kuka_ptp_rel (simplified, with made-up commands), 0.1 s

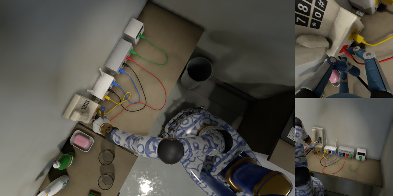R joints -56 42 -13 96 -43 12 -113, 541 416 64, 57 22 -79, -74 -29 -61, 29, tips 0 29 102, 17 9 146, -16 10 147. Torso joints 529. Base. Camera 332 203 1360, 9 -7 -99, -64 -77 -1

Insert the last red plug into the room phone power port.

PTP_REL {A1 0.87, A2 -2.93, A3 1.77, A4 1.28, A5 2.19, A6 2.27, A7 -2.89}
